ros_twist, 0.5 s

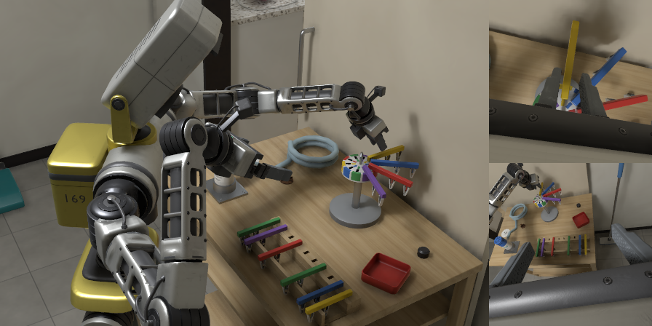R 320 -152 546, 58 60 -55, 70 -72 -5, 110. L 613 452 221, 44 30 -85, 57 -82 0, 27. Base. Camera 368 -1201 1236, -6 83 -55, 100 8 1

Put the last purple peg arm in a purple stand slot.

right_twist: {linear: {x: 0.000, y: 0.000, z: 0.000}, angular: {x: 0.00, y: 0.00, z: 0.00}}
right_gripper: {position: 0.110}
left_twist: {linear: {x: -0.098, y: -0.083, z: 0.026}, angular: {x: -0.01, y: 0.01, z: -1.10}}
left_gripper: {position: 0.027}
cmd_vel: {linear: {x: 0.000, y: 0.000}, angular: {z: 0.000}}
